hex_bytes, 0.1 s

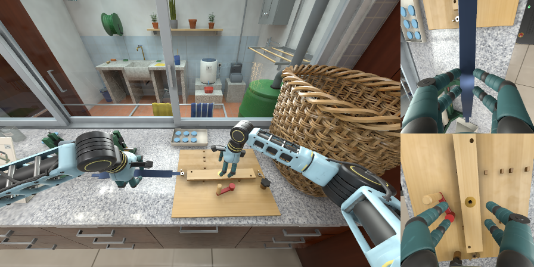R 115 523 375, -16 99 3, 5 -2 100, 65, tips 19 -40 131, 19 40 131, -19 41 131, -19 -40 131. L -233 419 274, -5 93 37, 1 37 -93, 19, tips 19 17 129, 19 -18 130, -19 -17 130, -19 18 130. Base. Camera 631, 0 65 76, 100 0 0

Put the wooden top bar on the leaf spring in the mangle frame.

8008008008008008006B58008008008008008008008008008008008007FD8047FE800800800F74800800800800800800800800800800800800800800800
